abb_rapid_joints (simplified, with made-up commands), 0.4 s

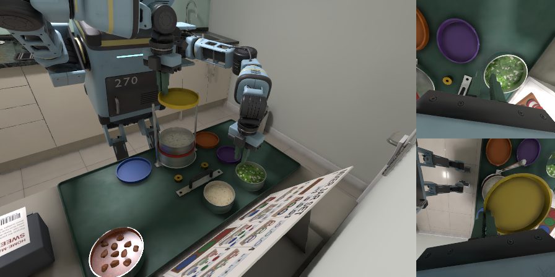R joints 147 17 -99 108 -57 82 -27, 365 -16 279, 0 -1 -100, 92 39 -1, 4. L joints 113 22 -101 67 95 -81 -34, 606 157 79, 0 1 -100, 98 19 1, 18. Torso joints 451. Base. Camera 953 -312 572, -60 53 -59, 61 79 9
T_ROB_R: MoveAbsJ [146.6,16.6,-99.4,107.7,-56.8,82.3,-27.1], v10, fine, tool0;
T_ROB_R: g_MoveTo 4.0;
T_ROB_L: MoveAbsJ [113.0,21.9,-101.1,67.4,95.1,-81.1,-34.2], v10, fine, tool0;
T_ROB_L: g_MoveTo 18.1;
Set_torso [451.3];
Set_base [0.0,0.0,0.0];

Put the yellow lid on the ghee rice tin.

T_ROB_R: MoveAbsJ [144.4,16.2,-103.7,111.6,-61.0,76.1,-24.4], v150, fine, tool0;
T_ROB_R: g_MoveTo 0.4;
T_ROB_L: MoveAbsJ [113.4,22.1,-101.0,67.8,95.2,-81.3,-34.0], v10, fine, tool0;
Set_torso [449.5];
Set_base [-0.1,0.1,0.0];
